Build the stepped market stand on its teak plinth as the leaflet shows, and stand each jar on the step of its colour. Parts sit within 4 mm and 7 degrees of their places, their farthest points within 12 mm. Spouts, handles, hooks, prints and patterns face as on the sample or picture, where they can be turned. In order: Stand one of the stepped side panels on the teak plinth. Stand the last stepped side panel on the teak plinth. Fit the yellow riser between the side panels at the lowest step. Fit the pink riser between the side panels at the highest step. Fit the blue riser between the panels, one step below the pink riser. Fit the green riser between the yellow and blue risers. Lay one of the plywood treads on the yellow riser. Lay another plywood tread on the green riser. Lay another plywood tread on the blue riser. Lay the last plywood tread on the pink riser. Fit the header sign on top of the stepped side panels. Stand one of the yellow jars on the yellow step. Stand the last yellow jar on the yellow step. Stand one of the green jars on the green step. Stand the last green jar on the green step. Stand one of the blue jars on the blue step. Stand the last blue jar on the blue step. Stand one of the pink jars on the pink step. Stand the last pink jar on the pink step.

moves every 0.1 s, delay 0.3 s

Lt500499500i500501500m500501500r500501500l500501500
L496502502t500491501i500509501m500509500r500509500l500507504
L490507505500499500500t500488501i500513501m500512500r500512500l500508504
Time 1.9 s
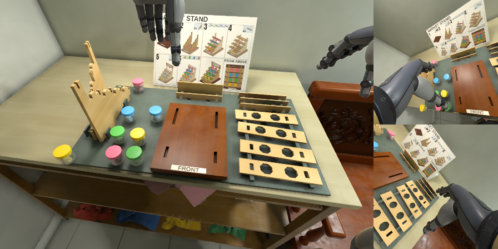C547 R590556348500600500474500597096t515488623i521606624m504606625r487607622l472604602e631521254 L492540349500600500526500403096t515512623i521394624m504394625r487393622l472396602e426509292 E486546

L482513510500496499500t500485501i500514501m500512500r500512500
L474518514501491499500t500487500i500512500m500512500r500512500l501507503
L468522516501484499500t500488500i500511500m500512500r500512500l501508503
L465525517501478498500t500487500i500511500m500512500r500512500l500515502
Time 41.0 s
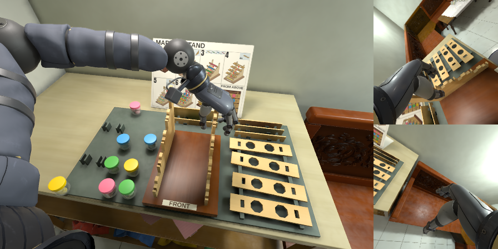C547 R640556273500600500537500593096t515488623i521606624m504606625r487607622l472604602e618521173 L521596344501600505403500525081t515501626i523403627m506407627r489458594l478455593e422534335 E522546

Ll499497492
Lm500499500r500500498l500499496
Ll500500498
Ll500500499
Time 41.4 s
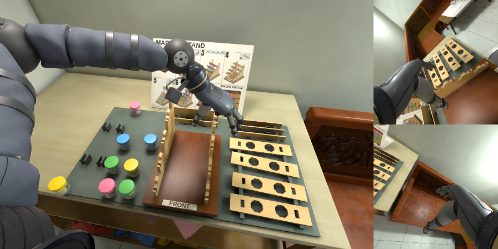C547 R640556273500600500537500593096t515488623i521606624m504606625r487607622l472604602e618521173 L521596344501600505403500525096t515512623i524395624m506394625r490460568l478460562e422534335 E522546

Ll500500499
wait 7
L501493500500504500500t500488502i500510501m500507500
L501487500500509501500t500483502i500515501m500512500
L503484500500515502500t500485501i500513500m500512500
L506486500500521503500t500489500i500511500m500512500
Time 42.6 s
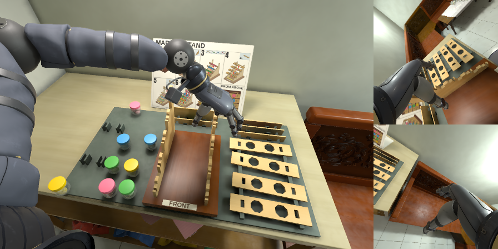C547 R640556273500600500537500593096t515488623i521606624m504606625r487607622l472604602e618521173 L521595344502600505404500527096t515509623i523397625m506395625r490460566l478461560e422534335 E522546

L510491501500527504500t500490500i500512500m500512500
L512496502501530504500t500487500i500512500m500512500
L513501503501532504500t500488500i500512500m500512500
L512504503502533504500t500490500i500512500m500512500
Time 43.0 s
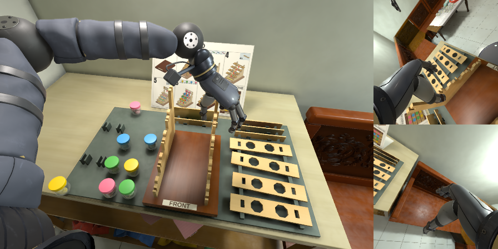C547 R640556273500600500537500593096t515488623i521606624m504606625r487607622l472604602e618521173 L524589345498600505420496560058t515489625i523418625m506414625r490460566l478461560e430535338 E522546

L511507503503534504500t500491500i500512500m500512500
L510507503503534503500t500490500i500512500m500512500
L509507503503533503500t500490500i500505500m500511500
L508507504503533503500t500495500i500504500m500506500
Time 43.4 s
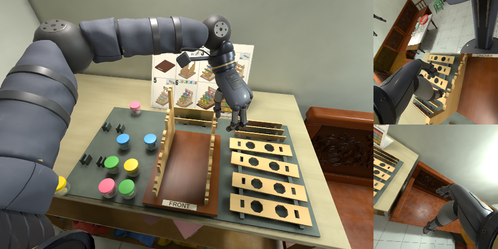C547 R640556273500600500537500593096t515488623i521606624m504606625r487607622l472604602e618521173 L529590346496600509452491587033t515478625i524431626m506428626r490460566l478461560e448538341 E522546

L508507504503533502500t500499499m500501499
L508507504503533501500t501493498i500505499m500503499r500499499l501500499
L507508504503534501500t500499500i500501500m500501500r500499500
L507508505503534501500t500494499i500503499m500503499r500500499e527499493
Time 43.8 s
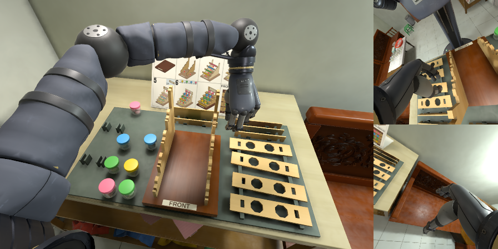C547 R640556273500600500537500593096t515488623i521606624m504606625r487607622l472604602e617521173 L533594348499599515506485599017t515470624i524439626m506437625r490460566l478461560e464540340 E522546

L507507505502533500500t501489497i499505498m500506498r500500497l500500497e523498493
L507506505502533500500t500501500i500499500m500500501r500500501l500501500
L506507506502534500500m500498501r500500501l500500501
L506507506501534500500
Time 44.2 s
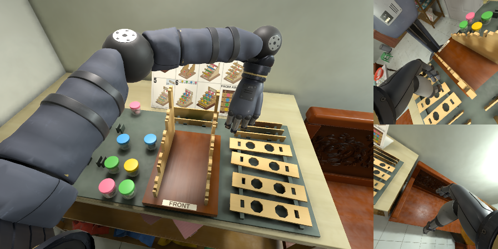C547 R640556273500600500537500593096t515488623i521606624m504606625r487607622l472604602e617521173 L536597350507598516553483583002t516460622i523444624m506442624r490460564l479461558e475540338 E522546

L506507506501533500500e513493494
L507507506501533501500e512488492
L507506506500534501500i500499500
L507506506500534501500
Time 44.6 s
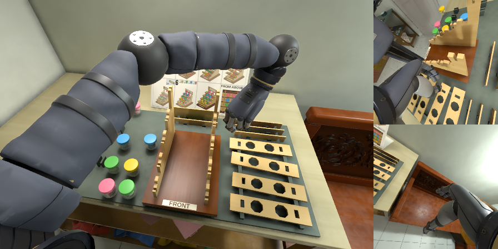C547 R640556273500600500537500593096t515488623i521606624m504606625r487607622l472604602e618521173 L539600353514598513586481547013t515467624i524440625m506439625r490460566l479461559e482539335 E522546

L506506507500533501500
L507506508500533502500
L507506507500534502500
L508506507500534502500
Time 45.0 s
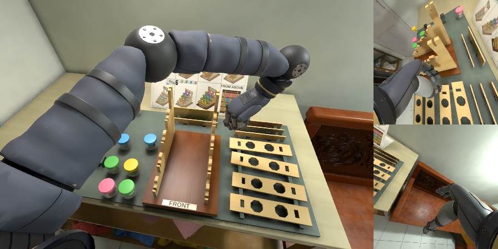C547 R640556273500600500537500593096t515488623i521606624m504606625r487607622l472604602e617521173 L542602355517598506598483506013t515467624i524439625m506439625r490460566l479461560e485537333 E522546

L507506507501533503500
L507506507501533503500
L507507508501533503500
L508507508502533503500
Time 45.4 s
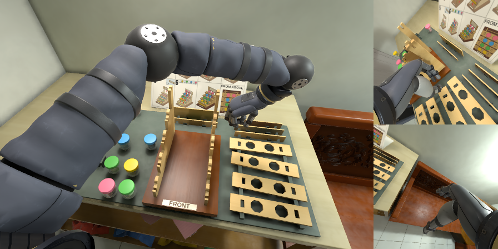C547 R640556273500600500537500593096t515488623i521606624m504606625r487607622l472604602e618521173 L546606358513599498587488452013t515467624i524439625m506439625r490460566l479461560e485536333 E522546

L508506508503534503500
L508506508503534503500
L508506508504533503500
L508506508504533502500
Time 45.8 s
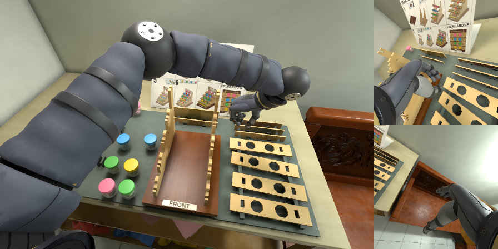C547 R640556273500600500537500593096t515488623i521606624m504606625r487607622l472604602e618521173 L548608361507600495558492419013t515467624i524439625m506439625r490460566l479461560e483535334 E522546

L509507510504533502500
L511510513504531501500
L517515522504525500500
L523519532503517500500
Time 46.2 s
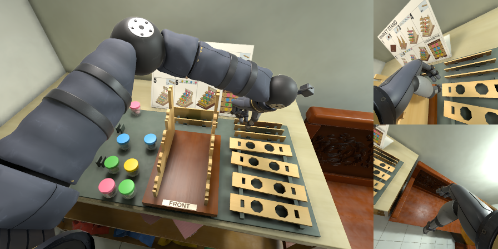C547 R640556273500600500537500593096t515488623i521606624m504606625r487607622l472604602e618521173 L553611366501600500506500400013t515467624i524439625m506439625r490460566l479461560e478535336 E522546

L525521538501509500500
L525520538
L521517533
Re500500499 L515514525e521533490
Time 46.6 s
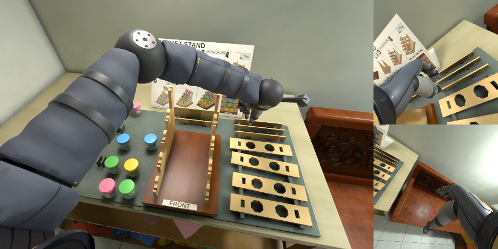C547 R640556273500600500537500593096t515488623i521606624m504606625r487607622l472604602e618521173 L561618378500600502484502401013t515467624i524439625m506439625r490460566l479461560e482543336 E522546

L508513516e512529493
L502514507e507519496
L501508502e503508498
hold
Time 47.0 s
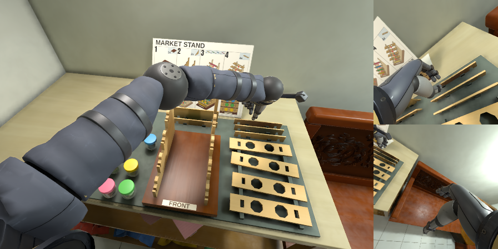C547 R640556273500600500537500593096t515488623i521606624m504606625r487607622l472604602e617522173 L567625389500600502484502401013t515467624i524439625m506439625r490460566l479461560e491556332 E522546

hold
hold
L498505501500499500500
L497509501e500508500
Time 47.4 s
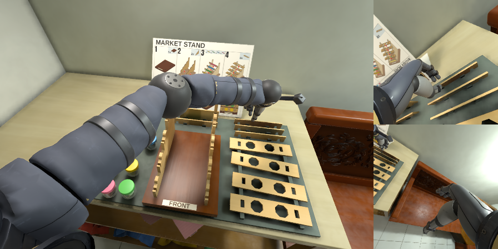C547 R640556273500600500537500593096t515488623i521606624m504606625r487607622l472604602e618521173 L568627390501600502484503401013t515467624i524439625m506439625r490460566l479461560e492558332 E522546

L498511500499499500500e500512499
L499511500e501512498
L500509500e502511498
L500507500e502508499
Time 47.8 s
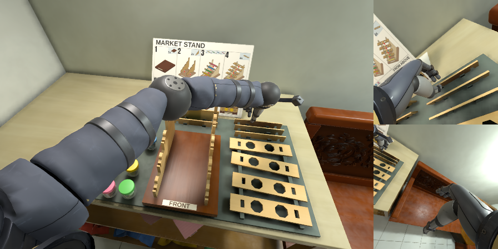C547 R640556273500600500537500593096t515488623i521606624m504606625r487607622l472604602e618522173 L567630390501600502485502401013t515467624i524439625m506439625r490460566l479461560e492561331 E522546

Le501505500
hold
hold
L499501500t500497500i500503500m500504500
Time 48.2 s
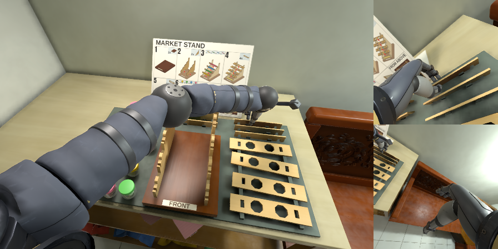C547 R640556273500600500537500593096t515488623i521606624m504606625r487607622l472604602e618521173 L567633390501600502486502401013t515467624i524439625m506439625r490460566l479461560e492564331 E522546

L499502500500501501500t500496500i500504500
Li500504500m500505500
Lt500497500i500504500m500505500
Lt500497500i500504500m500505500
Lt500497500i500505500m500505500
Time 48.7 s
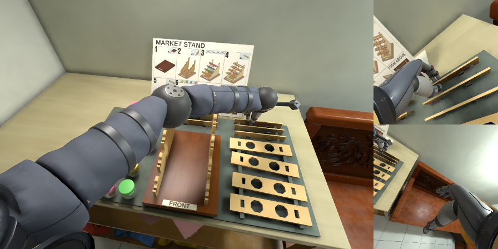C547 R640556273500600500537500593096t515488623i521606624m504606625r487607622l472604602e618521173 L567634390500600502485501401006t515464624i524442625m506443625r490460566l479461560e492565330 E522546

Lt500501500i500505500m500500499
Lt500497499i500501499m500502498
L500499499t501491497i499502498m500504498r500500498l500500498
L500491499t501485495i498504498m499506498r500500497e496501502
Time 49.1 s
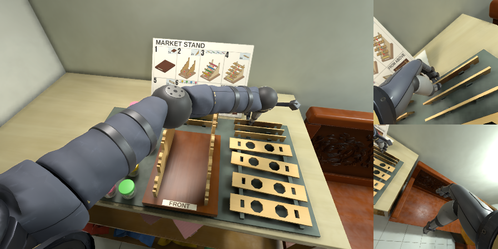C547 R640556273500600500537500593096t515488623i521606624m504606625r487607622l472604602e618521173 L567634390500600502485502401002t515463625i524446626m506446626r490460566l479461560e492565330 E522546

L500481499i498505498m499507497r500500497l501500497
L498471496i499506498r500500497
L496462489r500500497l501499498
L491456479r500500497l500500498
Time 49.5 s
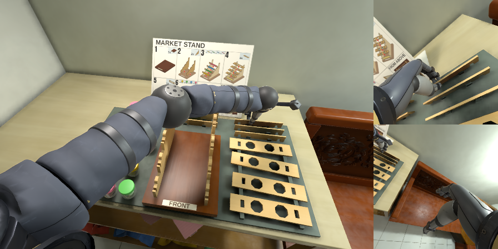C547 R640556273500600500537500593096t515488623i521606624m504606625r487607622l472604602e618521173 L567631390500600502485501401000t515461624i523446625m506447625r490460564l479461558e491564331 E522546

L487454469499498500500r500500497l500500498
L484457464498490499500
L483463462497482499500r500499497l500499498
L483470465496475499500
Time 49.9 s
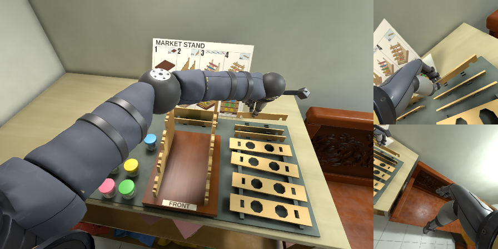C547 R640556273500600500537500593096t515488623i521606624m504606625r487607622l472604602e618522173 L564615383500600502485502401000t515461624i524446625m506447625r490460560l479460555e481553336 E522546

L483476468495471498500
L484480470495468497500r500499499l500499498
L483482471495467497500
L483484471496467497500e505481495
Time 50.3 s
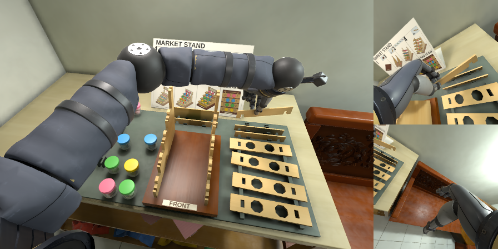C547 R640556273500600500537500593096t515488623i521606624m504606625r487607622l472604602e618522173 L556598366504600498519497402000t515461624i524446625m506447625r490459557l478459553e478544337 E522546

L482486471497467497500r499499499e504470493
L481487471497466498500e503466491
L481489471497466498500e502467490
L481491472498466498500e501468489
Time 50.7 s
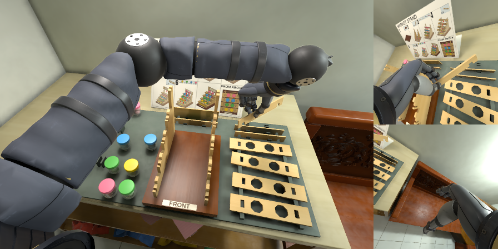C547 R640556273500600500537500593096t515488623i521606624m504606625r487607622l472604602e618522173 L551592355510599496557491419000t515461624i524446625m506447625r490458557l478459551e480536335 E522546

L480493473499466498500e499469488
L479494472499466499500e497478492
L479495472499466499500e494489498
L479498473499466500500
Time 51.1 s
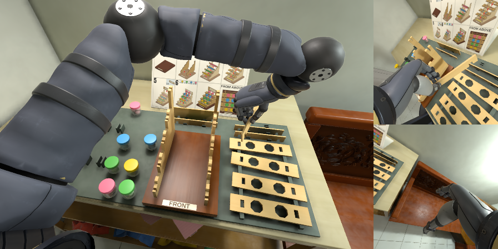C547 R640556273500600500537500593096t515488623i521606624m504606625r487607622l472604602e618522173 L542588343515599500589487456000t515461624i524446625m506447625r490458556l478458551e480522331 E522546

L478500474498466500500
L477502475498466501500
L477504475498466501500
L477507475497466501500
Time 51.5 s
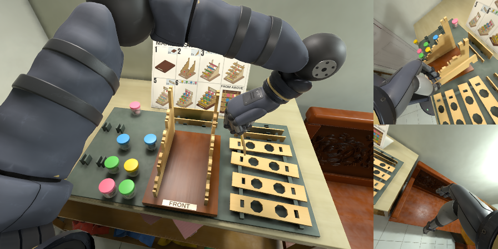C547 R640556273500600500537500593096t515488623i521606624m504606625r487607622l472604602e618522173 L533586332514599508599485503000t515461624i524446625m506447625r490458556l478458551e475519331 E522546

L476509477496466501500e476500506
L475513478496466501500e473501506
L475515479496466501500e468507508
L475519481495467501500e464515510
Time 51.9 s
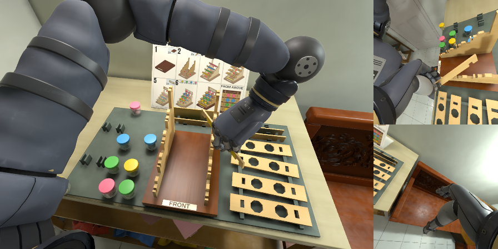C547 R640556273500600500537500593096t515488623i521606624m504606625r487607622l472604602e618522173 L523588321509599511586487550000t515461624i524446625m506447625r490458556l478458551e466519333 E522546

L475523483495468500500
L476529485495470499500
L479533488495473499500
L486535492497480499500
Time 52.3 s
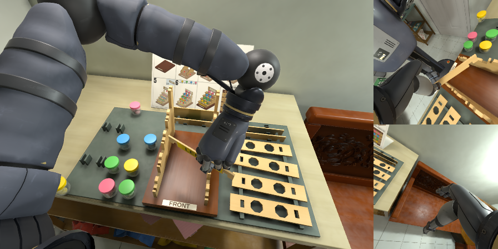C547 R640556273500600500537500593096t515488623i521606624m504606625r487607622l472604602e618522173 L511596312502600507546492588000t515461624i524446625m506447625r490458556l478458551e451523337 E522546

L492534496498487499500m500508496r500499500
L497527498499494500500
L500519500
L501510500
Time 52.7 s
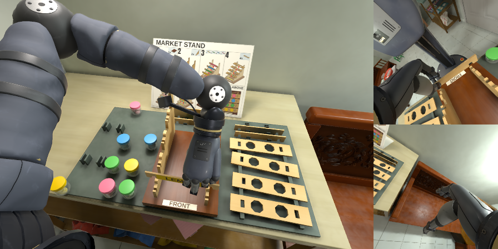C547 R640556273500600500537500593096t515488623i521606624m504606625r487607622l472604602e618522173 L505609308502600503519496598000t515461624i524446625m506447625r490458556l478458551e441531339 E522546

L500503500
hold
hold
L500499501497502500500
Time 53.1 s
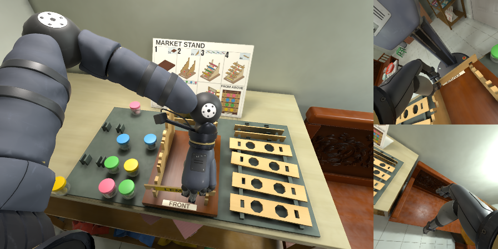C547 R640556273500600500537500593096t515488623i521606624m504606625r487607622l472604602e618522173 L504616307502600503515497599000t516461624i524446625m507447625r490457556l478458551e441534340 E522546

L500499501495503500500
L500500502494504500500
L500500502494504500500
L500503501
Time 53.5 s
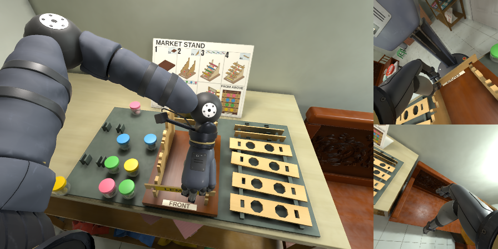C547 R640556273500600500537500593096t515488623i521606624m504606625r487607622l472604602e618522173 L504616307502600499518501598000t516461624i524446625m507447625r490457556l478458551e441535340 E522546

L500505500
L500507500
L500508500
L500508500
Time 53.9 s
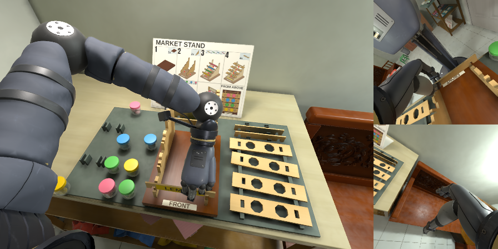C547 R640556273500600500537500593096t515488623i521606624m504606625r487607622l472604602e618522173 L504617308502600494521506598000t516461624i524446625m507447625r490457556l478458551e442538340 E522546

L500506500
hold
hold
hold
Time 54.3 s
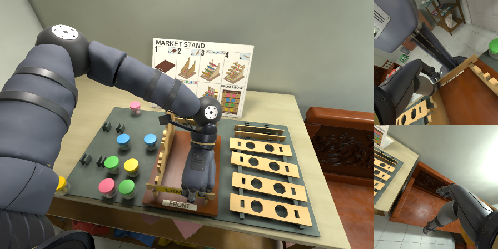C547 R640556273500600500537500593096t515488623i521606624m504606625r487607622l472604602e618522173 L505620308502600494521506598000t516461624i524446625m507447625r490457556l478458551e443540341 E522546

L500502500
L500503500
L500504500
L500505500
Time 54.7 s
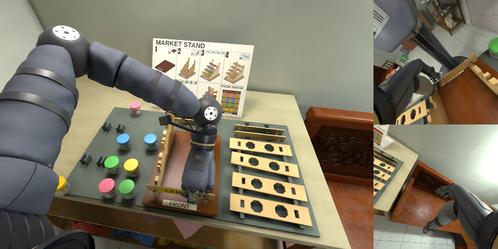C547 R640556273500600500537500593096t515488623i521606624m504606625r487607622l472604602e618522173 L505621308502600494521506598000t516461624i524446625m507448625r490457556l478458551e443540341 E522546

L499506500
L499506500
L500507500
L500507500
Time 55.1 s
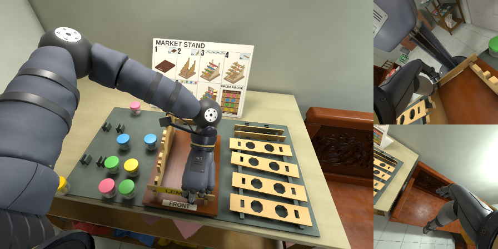C547 R640556273500600500537500593096t515488623i521606624m504606625r487607622l472604602e618522173 L504622308502600494521506598000t516461624i524446625m507448625r490457556l478458551e443541341 E522546

L500507500
L500507500
L499507500
L499506500e504499500
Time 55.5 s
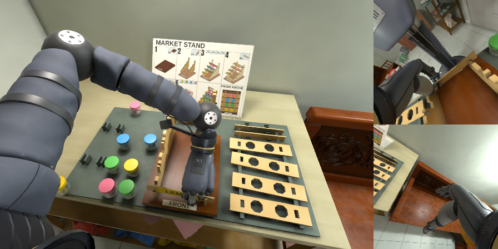C547 R640556273500600500537500593096t515488623i521606624m504606625r487607622l472604602e618522173 L505624308502600494521506598000t516461624i524446625m507447625r490457556l478458551e444542341 E522546

Le503500500
hold
hold
hold
